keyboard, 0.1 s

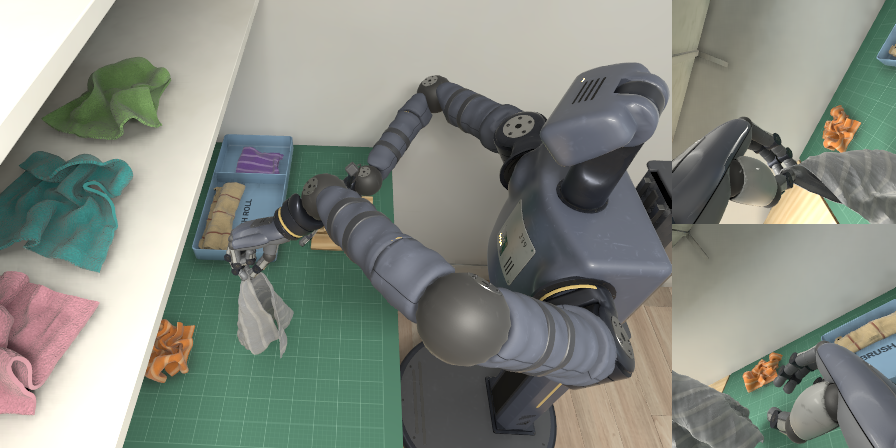R -93 876 668, -36 34 -87, -92 0 38, 23, tips 15 28 124, 23 66 125, 6 66 125, -10 40 66, -21 39 60. L -152 714 466, -21 91 -36, 95 10 -30, 0, tips 16 -44 122, 24 -55 124, 6 -53 124, -10 -43 56, -22 -42 51. Base. Camera 1840, 0 78 63, 100 0 0

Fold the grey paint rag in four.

-
